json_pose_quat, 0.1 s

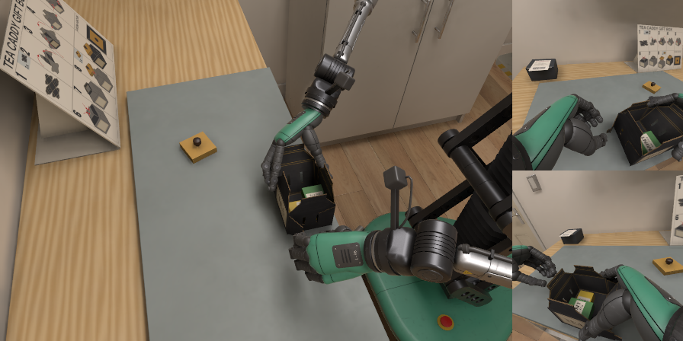R 512 -33 78, 3 71 -71, 100 -3 1, 96, tips 15 -9 124, 21 105 124, 4 99 126, -12 99 122, -28 105 102. L 534 107 97, 0 -64 -77, -100 -1 1, 20, tips 15 -30 124, 21 -65 125, 4 -65 126, -12 -65 122, -27 -67 110. Base. Camera 712 455 742, -14 -62 -77, -97 25 -2
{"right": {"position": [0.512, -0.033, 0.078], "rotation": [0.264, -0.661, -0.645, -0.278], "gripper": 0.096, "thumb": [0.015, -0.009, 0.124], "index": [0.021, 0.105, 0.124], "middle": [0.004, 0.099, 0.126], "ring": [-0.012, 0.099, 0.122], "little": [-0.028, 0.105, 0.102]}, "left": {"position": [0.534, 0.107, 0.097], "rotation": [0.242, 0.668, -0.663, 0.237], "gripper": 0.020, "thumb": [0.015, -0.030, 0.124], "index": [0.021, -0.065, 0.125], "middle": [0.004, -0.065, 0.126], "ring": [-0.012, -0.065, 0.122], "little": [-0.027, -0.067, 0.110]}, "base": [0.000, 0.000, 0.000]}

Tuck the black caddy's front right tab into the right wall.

{"right": {"position": [0.512, -0.032, 0.073], "rotation": [0.266, -0.663, -0.644, -0.275], "gripper": 0.081, "thumb": [0.016, 0.006, 0.127], "index": [0.020, 0.096, 0.127], "middle": [0.005, 0.097, 0.126], "ring": [-0.012, 0.098, 0.123], "little": [-0.029, 0.106, 0.102]}, "left": {"position": [0.535, 0.095, 0.074], "rotation": [0.217, 0.731, -0.592, 0.260], "gripper": 0.012, "thumb": [0.015, -0.035, 0.124], "index": [0.021, -0.061, 0.125], "middle": [0.004, -0.060, 0.126], "ring": [-0.012, -0.060, 0.122], "little": [-0.027, -0.061, 0.110]}}
